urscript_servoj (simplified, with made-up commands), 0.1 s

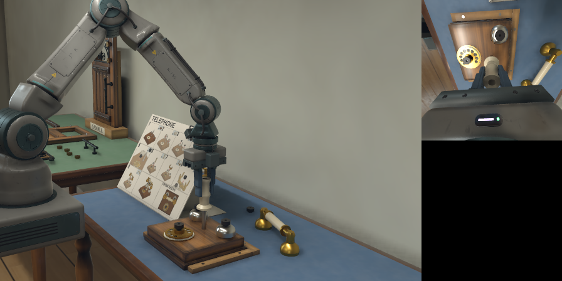R joints -11 38 -39 112 35 42 41, 499 -160 156, 0 -1 -100, 100 0 0, 28. Torso joints 566. Base. Camera -276 -1235 606, 58 78 -23, 81 -59 2
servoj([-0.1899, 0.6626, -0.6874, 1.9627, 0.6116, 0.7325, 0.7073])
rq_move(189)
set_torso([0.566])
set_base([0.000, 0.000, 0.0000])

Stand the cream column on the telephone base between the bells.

servoj([-0.1491, 0.7143, -0.6320, 1.9717, 0.6623, 0.6672, 0.6679])
rq_move(255)
set_base([0.000, 0.000, -0.0001])
